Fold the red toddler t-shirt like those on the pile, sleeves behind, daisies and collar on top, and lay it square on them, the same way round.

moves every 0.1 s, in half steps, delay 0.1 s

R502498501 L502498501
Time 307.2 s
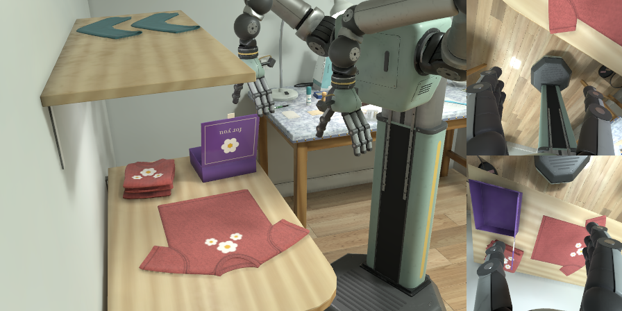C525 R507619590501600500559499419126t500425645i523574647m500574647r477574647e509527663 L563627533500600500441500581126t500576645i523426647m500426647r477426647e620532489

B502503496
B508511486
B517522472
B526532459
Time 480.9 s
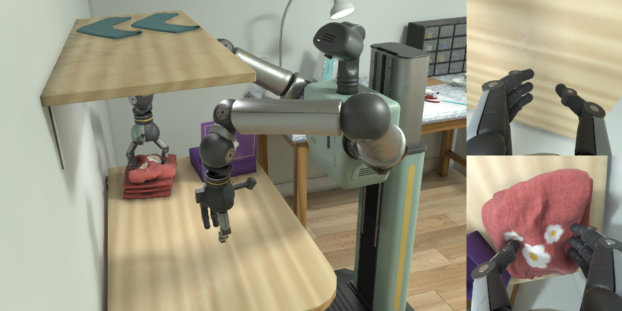C525 R420671604500600500400500497080t500450645i523550647m500548647r477549647e486589642 L481663489495598518530519406036t500528645i523475647m500474646r477474646e558585461

hold
R502500501500502500500
hold
hold
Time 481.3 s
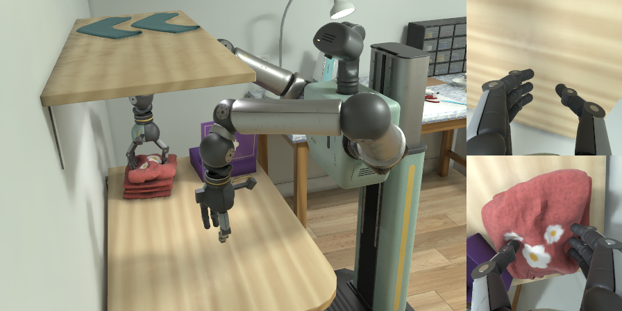C525 R420671604500600500400500500080t500450645i523550647m500548647r477549647e486589642 L481663489495598518530519406036t500528645i523475647m500474646r477474646e558585461

hold
R501500503501500498500
R501500503500500496500
R502502501500500494500t500499500m500501500r500501500
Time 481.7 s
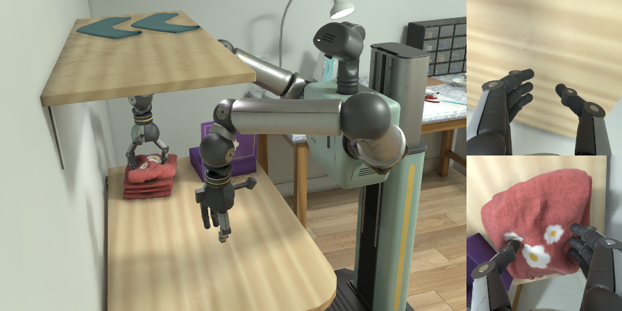C525 R420671604501600500400501500081t500450645i523550647m500548647r477549647e486589641 L481663490495598518530519406036t500528645i523475647m500474646r477474646e558585461

R502502501500500494500m500502500
R500500500i500501500
R499500502t500499500m500502500
R499500502
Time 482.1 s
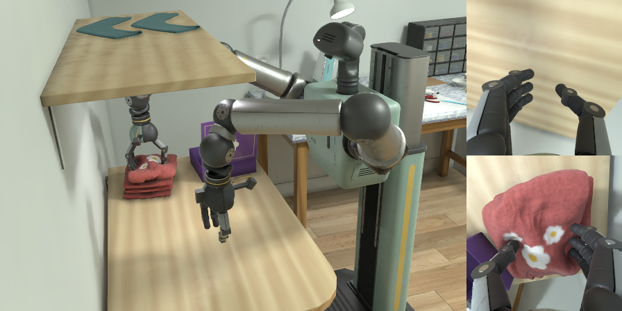C525 R420671604504600500400504500082t500449645i523550647m500549647r477550647e485590637 L481663489495598518530519406036t500528645i523475647m500474646r477474646e558585461

R498500499r500501500
R498500499500498500500m500501500
R498500499
R498500499500498500500
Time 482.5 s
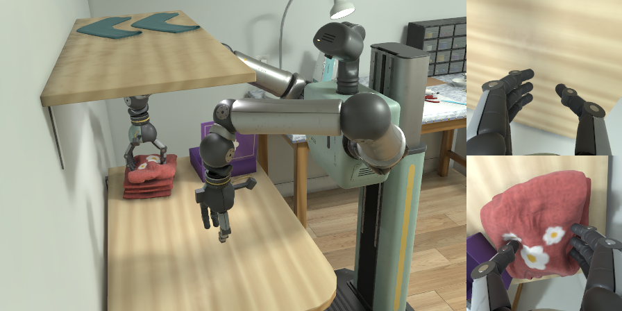C525 R419671604504600501400504500084t500449645i523550647m500550647r477550647e485591636 L481663489495598518530519406036t500528645i523475647m500474646r477474646e558585461

R496500499i500501499m500499500
R496500499500498500500
R498500499t500500499
R498498499i500500501
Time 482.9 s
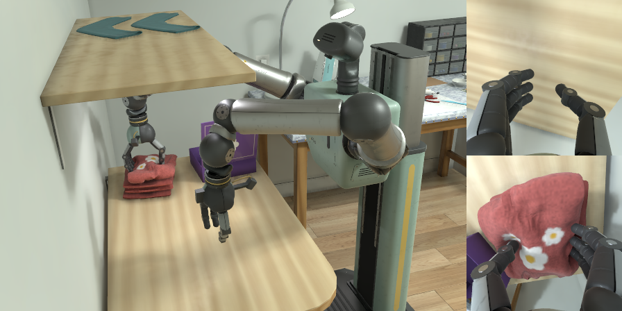C525 R418671603504600501400505498084t500448645i523550646m500550646r477550647e485592634 L481663489495598518530519406036t500528645i523475647m500474646r477474646e558585461

R497498501498498499500
hold
R500500500i500499500
hold
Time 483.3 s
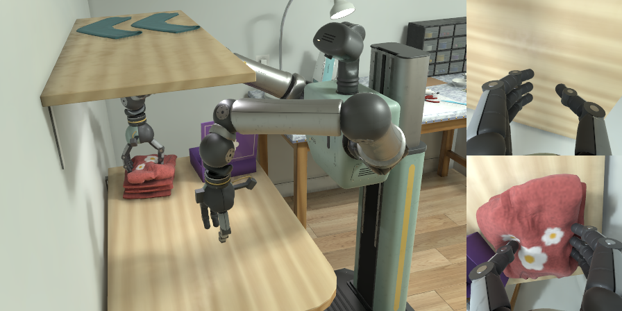C525 R417671603505600500400505497084t500448644i523550647m500550647r477550647e485592632 L481663489495598518530519406036t500528645i523475647m500474646r477474646e558585461

hold
Rt500500501
Rt500501501
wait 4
R503494503501500503500
R503486503
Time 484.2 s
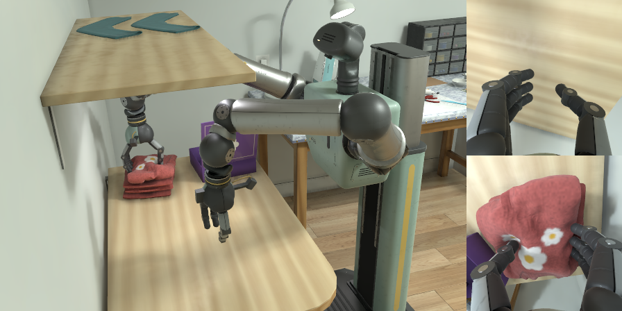C525 R417671603505600500400505497084t500448645i523550647m500550647r477550647e485593632 L481663489495598518530519406036t500528645i523475647m500474646r477474646e558585461

R504480501499500504500
R504478501499500504500
R505478504500500504500
R506478502500500504500
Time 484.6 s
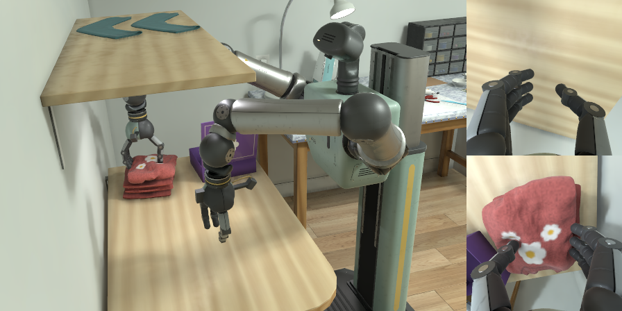C525 R417667603502600500400502497083t500449645i523550647m500550647r477550647e486590633 L481663489495598518530519406036t500528645i523475647m500474646r477474646e558585461

R504478501
R504478501499500502500
R505480504499498502500
R507482509500496500500
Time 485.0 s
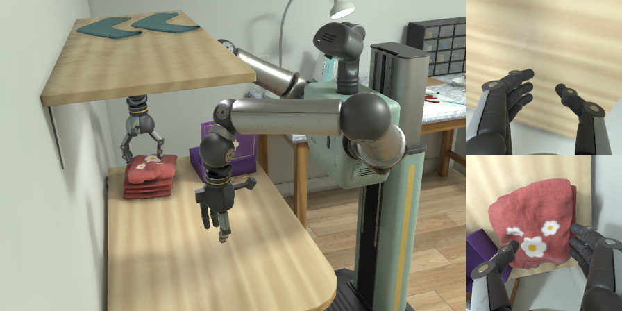C525 R417663603500600500400500497083t500449645i523550647m500550647r477550647e487588634 L481663489495598518530519406036t500528645i523475647m500474646r477474646e558585461

R508484512500494500500
R508484512500492500500
R508486512500494500500
R507490509500494500500
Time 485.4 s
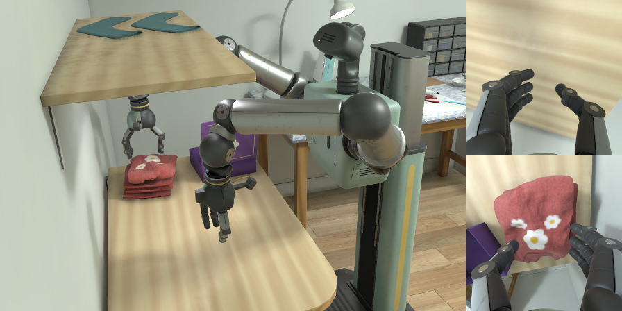C525 R419659605500600500400500492083t500449645i523550647m500550647r477550647e489585635 L481663489495598518530519406036t500528645i523475647m500474646r477474646e558585461

hold
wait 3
Rt500501500i500499500m500498500r500498500
Rt500505500i500495500m500495500r500495500
Rt500508500i500492500m500491500r500491500
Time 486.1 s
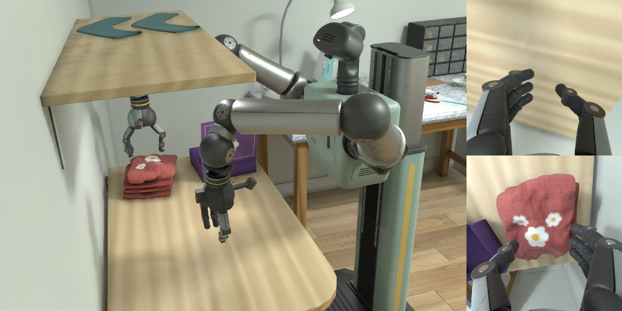C525 R419658605500600500401500490083t500449645i523550647m500549647r477550647e489584636 L481663489495598518530519406036t500528645i523475647m500474646r477474646e558585461

Rt500511500i500489500m500489500r500489500
Ri500488500m500488500r500488500
Rt500507500i500488500m500488500r500488500
Rt500506500i500488500m500488500r500488500
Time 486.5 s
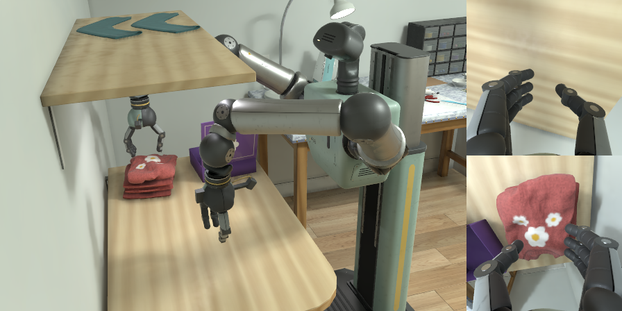C525 R419658605500600500401500490064t500457645i523539647m500539647r477539647e489584636 L481663489495598518530519406036t500528645i523475647m500474646r477474646e558585461

Rt500508500i500488500m500488500r500488500
Rt500510500i500488500m500488500r500488500
Rt500512500i500488500m500488500r500488500
Rt500512500i500489500m500490500r500489500
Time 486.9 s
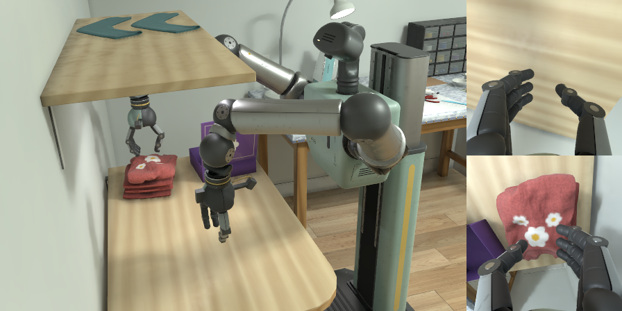C525 R419658605500600500401500490043t500465645i523526647m500525647r477526647e489584636 L481663489495598518530519406036t500528645i523475647m500474646r477474646e558585461

Rt500513500i500494500m500495500r500495500
Rt500507500i500499500m500499500r500499500
Rt500507498i500495499m500496499r500496499
Rt500502500i500498500m500498500r500498500
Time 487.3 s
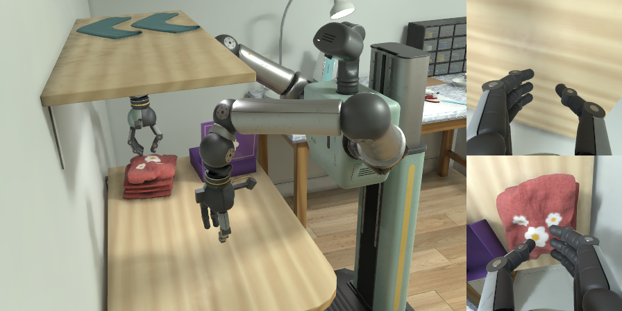C525 R419658605500600500401500490021t500478645i523517647m500517647r477517647e489584636 L481663489495598518530519406036t500528645i523475647m500474646r477474646e558585461

Rt500505500
Rt500506498i500498499m500498499r500498499
Rt500501500i500501500m500501500r500499500
Rt500501500i500500499m500499500
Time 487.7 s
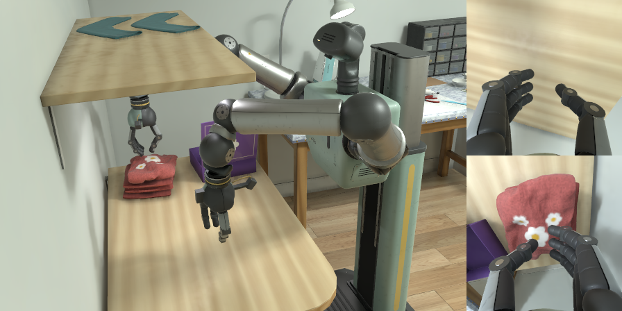C525 R419658605500600500401500490015t500482645i523514647m500515646r477515646e489584636 L481663489495598518530519406036t500528645i523475647m500474646r477474646e558585461

R505500504t500500501i500501501m500501501r500501501
Ri500501500e501498496
R505500504
R507500505
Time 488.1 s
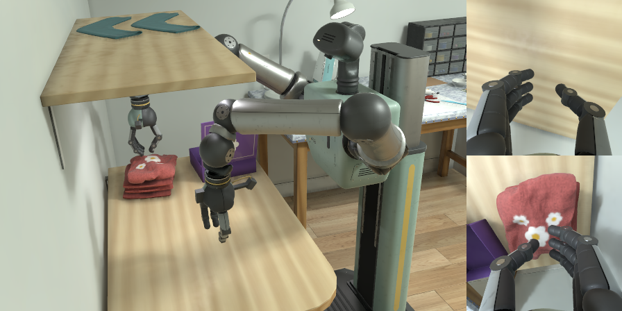C525 R419659606500600500401500490014t500483645i523515647m500515647r477515647e490584637 L481663489495598518530519406036t500528645i523475647m500474646r477474646e558585461

R505500504
R505500504
R505500504
R505500504
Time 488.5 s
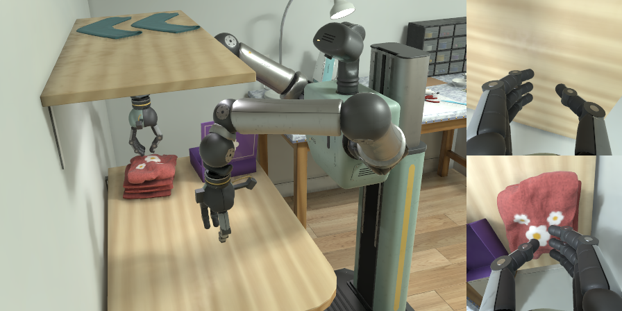C525 R420659606500600500401500490014t500483645i523515646m500515647r477515647e490583638 L481663489495598518530519406036t500528645i523475647m500474646r477474646e558585461

R507502505
R507502505
R505502504
R505502504
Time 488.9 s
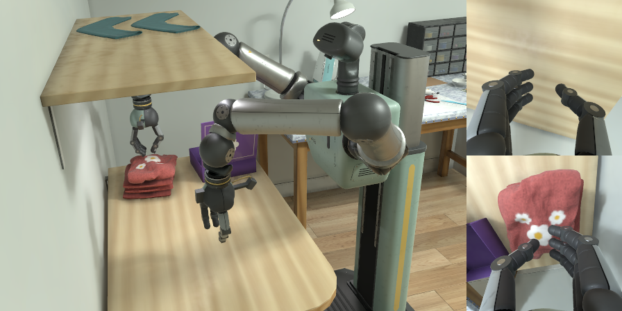C525 R420659607500600500401500490014t500483645i523515646m500515647r477515647e490583640 L481663489495598518530519406036t500528645i523475647m500474646r477474646e558585461

R505502504
R505500504
R505502504
R505502504
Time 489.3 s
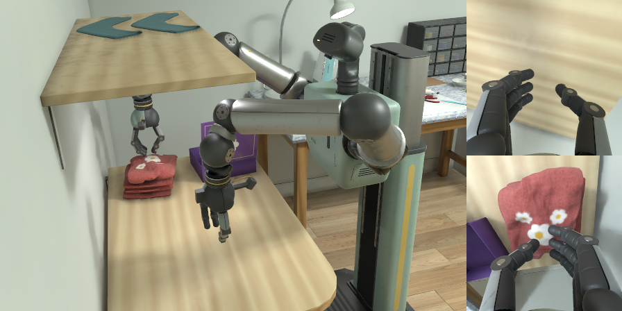C525 R421660607500600500400500490014t500483645i523515646m500515647r477515647e490583641 L481663489495598518530519406036t500528645i523475647m500474646r477474646e558585461

R505502504
R503502503
R504502501
R504504501
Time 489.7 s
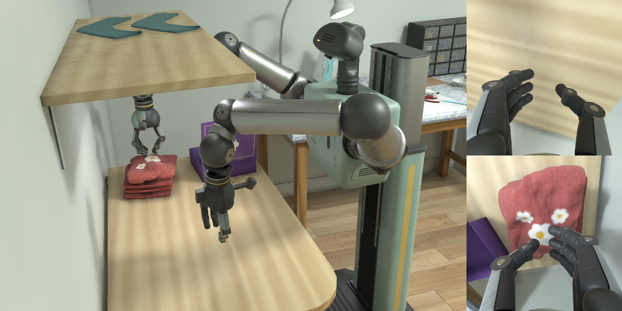C525 R421660608500600500401500490014t500483645i523515646m500515647r477515647e490583642 L481663490495598518530519406036t500528645i523475647m500474646r477474646e558585461

R503504503
R501506503
R502508501
R502510501
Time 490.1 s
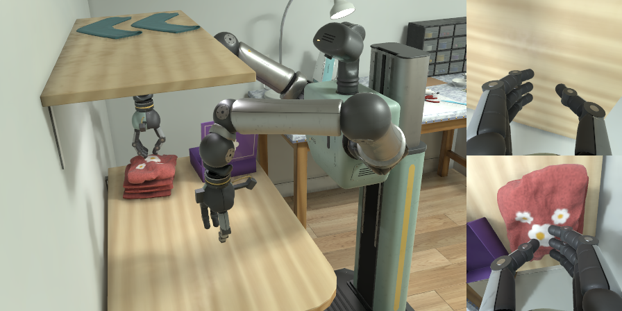C525 R421662608500600500401500490014t500483645i523515646m500515647r477515647e490584643 L481663490495598518530519406036t500528645i523475647m500474646r477474646e558585461

R504510501
R504512501
R501514503
R501514503
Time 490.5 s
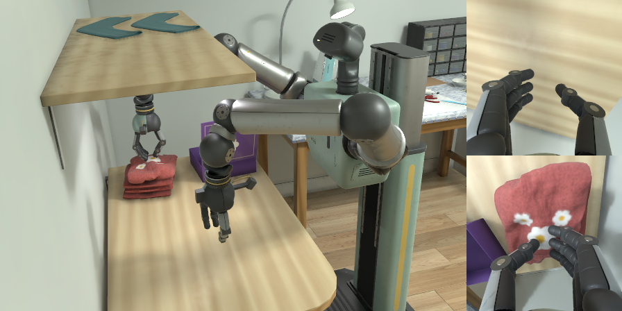C525 R422664608500600500401500490014t500483645i523515646m500515647r477515647e489585644 L481663489495598518530519406036t500528645i523475647m500474646r477474646e558585461

R502514501
R502514501
R503514503
R503512503
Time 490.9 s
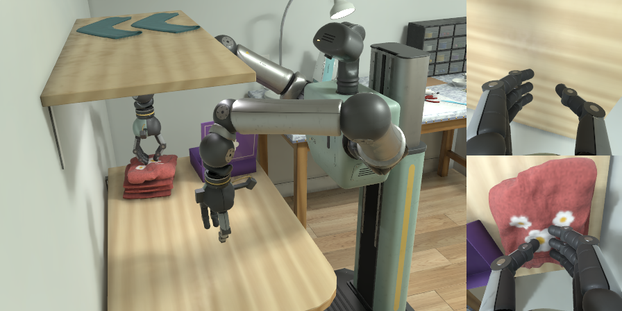C525 R421668608500600500400500490014t500483645i523515646m500515647r477515647e488586645 L481663489495598518530519406036t500528645i523475647m500474646r477474646e558585461

R502512501
R502510501
R502508501
R502506501
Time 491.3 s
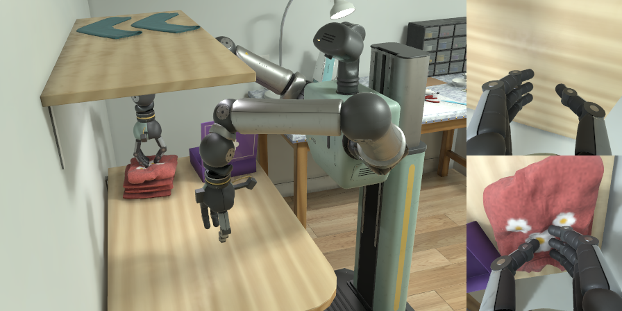C525 R421670608500600500401500490014t500483645i523515646m500515647r477515647e487587646 L481663489495598518530519406036t500528645i523475647m500474646r477474646e558585461

hold
hold
Rm500501500
R501502503i500500501
hold
Rm500501500r500500499
hold
hold
Rr500501500
hold
Rr500501501
Ri500501500
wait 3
Ri500501500m500502501
hold
hold
Rr500500501
hold
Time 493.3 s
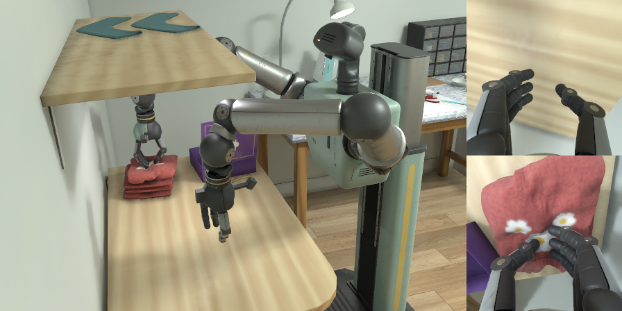C525 R421671608500600500401500490014t500483645i523515647m500515647r477515647e487588646 L481663489495598518530519406036t500528645i523475647m500474646r477474646e558585461

hold
R499500502
R496500500r500501500
R496500500m500501500
R496500500
hold
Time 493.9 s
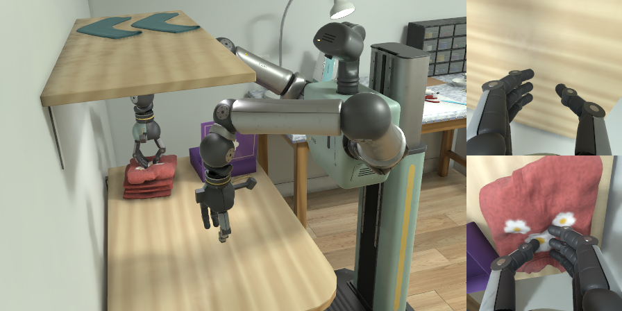C525 R421671608500600500400500490014t500483645i523515647m500515647r477515647e487588645 L481663489495598518530519406036t500528645i523475647m500474646r477474646e558585461

R497498501
R499496502
R500494500
R502490501
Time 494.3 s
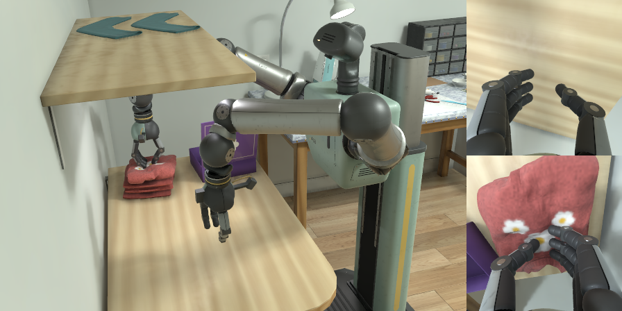C525 R420670607500600500401500490014t500483645i523515647m500515646r477515647e487588644 L481663489495598518530519406036t500528645i523475647m500474646r477474646e558585461

R502484501m500500501
R502480501t500500499i500499500m500499500
R502478501t500500499m500499500
R504478501t500500499
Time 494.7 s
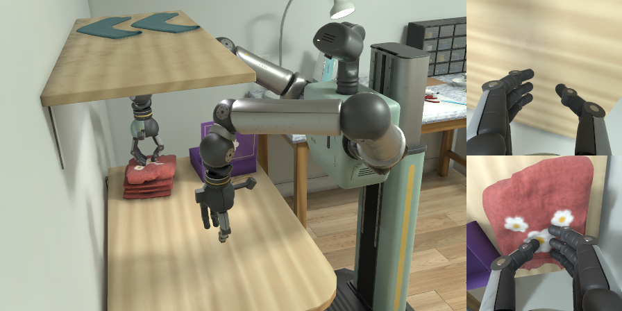C525 R420668607500600500400500490015t500483645i523515647m500516647r477515647e487587643 L481663490495598518530519406036t500528645i523475647m500474646r477474646e558585461

R504478501t500500501e505490481
R502480501t500500501
R502484501i500501500
R502490501
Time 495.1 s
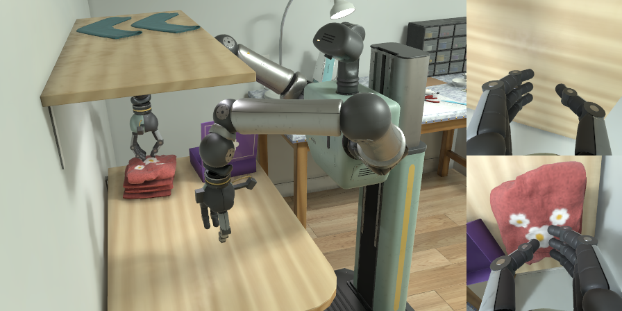C525 R420663607500600500401500490014t500483645i523514647m500515647r477515647e489585640 L481663489495598518530519406036t500528645i523475647m500474646r477474646e558585461

hold
hold
R504496501t500499500m500501500
R504492500t500496500i500504500m500504500r500504500
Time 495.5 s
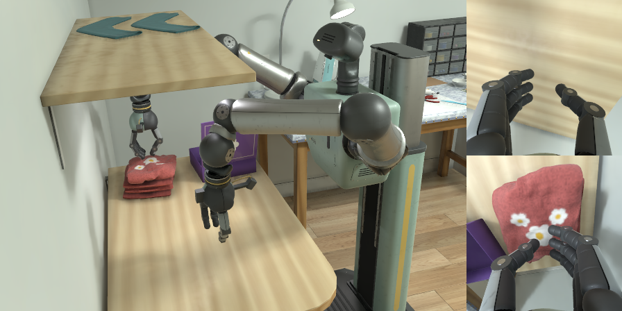C525 R419662607500600500400500490014t500483645i523515647m500515647r477515647e489584640 L481663489495598518530519406036t500528645i523475647m500474646r477474646e558585461

R504490500t500492500i500507500m500507500r500507500
R503488499500498500500t500490500i500510500m500510500r500510500
R503488497t500488500i500512500m500512500r500512500
R503490497500498500500t500487500i500512500m500512500r500512500
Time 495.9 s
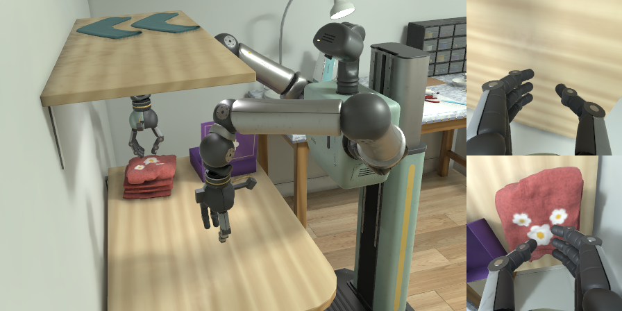C525 R420660606500600500401500489025t500478645i523521647m500521647r477521647e490584639 L481663490495598518530519406036t500528645i523475647m500474646r477474646e558585461

R504494495t500487500i500512500m500512500r500512500
R504496495500498500500t500487500i500512500m500512500r500512500
R505498493500496500500t500487500i500512500m500512500r500512500
R505498493500496500500t500487500i500513500m500513500r500513500
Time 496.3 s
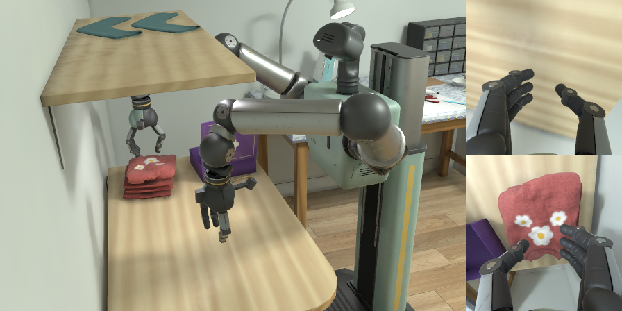C525 R420659605500600500401500488053t500464645i523535647m500535647r477535647e490583637 L481663489495598518530519406036t500528645i523475647m500474646r477474646e558585461

R506498491500496500500t500487500i500513500m500513500r500513500
R504498491500496500500t500488500i500511500m500511500r500511500
R504498489500496500500r500507499
R506498490500496500500t500495499
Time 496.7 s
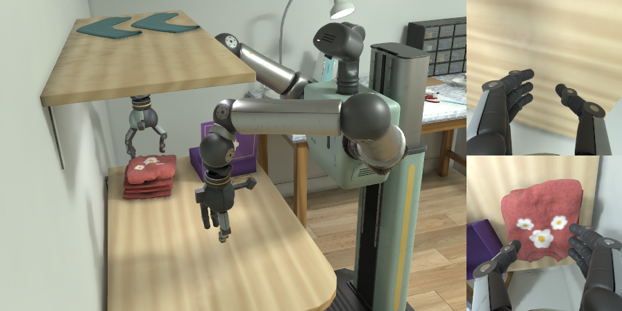C525 R420658603500600500401500485081t500450646i523549647m500549647r477549647e490583635 L481663489495598518530519406036t500528645i523475647m500474646r477474646e558585461

R506498490500496500500
R506498491500496500500r500501500
R504498491500496500500
R504498491499496502500
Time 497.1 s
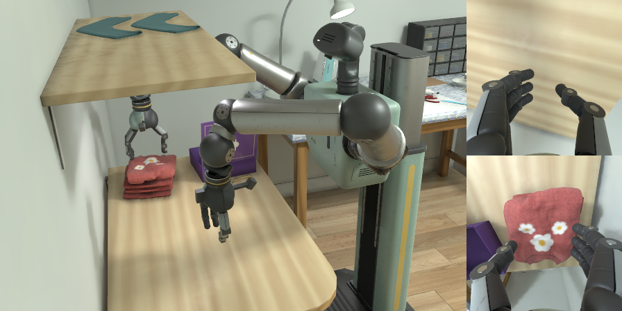C525 R421658600500600501402500482089t500446645i523552647m500552647r477552646e490583633 L481663489495598518530519406036t500528645i523475647m500474646r477474646e558585461

R505498493499496502500
R504498495
R504498495500498500500
hold
